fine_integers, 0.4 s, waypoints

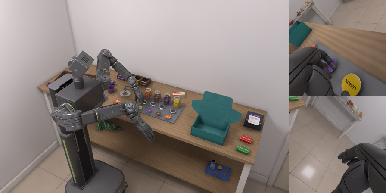R 576 -65 311, 0 0 -100, 100 0 0, 81, tips 13 -10 103, 18 89 104, 3 90 105, -11 90 102, -24 88 86. L 215 449 58, -1 0 -100, -95 32 0, 29, tips 13 -11 96, 13 -68 97, 6 -36 62, -8 -34 55, -17 -33 50. Base. Camera 1113 -963 1348, -41 69 -59, 87 50 -2
57554,-6484,31128,22215,22212,-45,8060,1253,-1035,10329,1775,8898,10427,330,8962,10528,-1055,8990,10218,-2367,8784,8576,21499,44929,5807,18281,-25477,-13,2922,1286,-1064,9595,1313,-6849,9706,564,-3644,6187,-840,-3368,5478,-1746,-3270,4958,0,0,0

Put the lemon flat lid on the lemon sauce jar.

57554,-6524,31134,22215,22208,-20,8060,1252,-1034,10330,1776,8898,10428,330,8961,10529,-1056,8989,10218,-2367,8783,8577,21461,44849,4791,18332,-25510,-81,1560,1341,-1579,9435,1386,-6215,9352,532,-3646,5955,-844,-3417,5374,-1783,-3304,4881,-25,14,-15
